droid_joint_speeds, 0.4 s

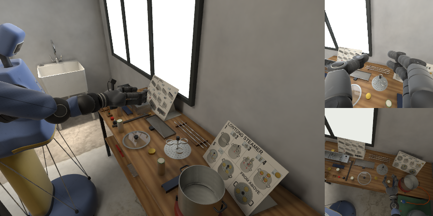R joints 15 134 -36 130 29 1 -156, 669 -479 538, 89 43 -16, 43 -90 -3, 49, tips 0 -39 177, 15 32 178, -15 32 178. Torso joints 638. Base. Camera 505 -1248 916, 29 81 -51, 94 -35 -1

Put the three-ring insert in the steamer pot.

[0.02, 0.00, -0.03, 0.00, 0.01, 0.01, 0.00, 0.77, 0.000, 0.017, -0.006, 0.000, -0.015, -0.003, 0.000, -0.015, -0.003, 0.000, 0.151, 0.102, 0.216]
